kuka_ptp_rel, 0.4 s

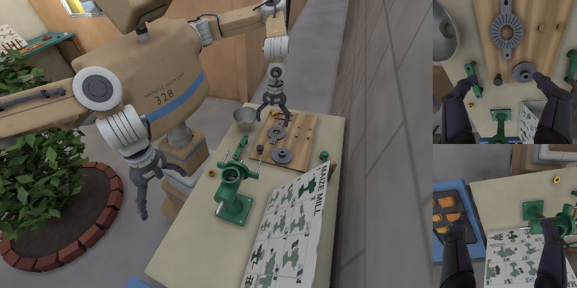R joints 134 48 -114 121 -84 28 69, 329 -319 299, 0 0 -100, 0 100 0, 126, tips 0 -74 146, 0 74 147. L joints 103 33 -111 105 -69 6 -9, 388 223 148, 2 -8 -100, 99 16 0, 102, tips 0 59 146, 0 -59 146. Torso joints 512. Base. Camera 656 -426 754, -48 50 -72, 81 58 -14

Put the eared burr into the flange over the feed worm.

R: PTP_REL {A1 0.19, A2 -0.04, A3 0.06, A4 -0.11, A5 -0.14, A6 0.21, A7 -0.11}
L: PTP_REL {A1 -3.74, A2 3.39, A3 -7.24, A4 -4.73, A5 4.21, A6 -3.86, A7 -8.69}
L: GRIP(101.2)
SET_torso({t1 -1.3})
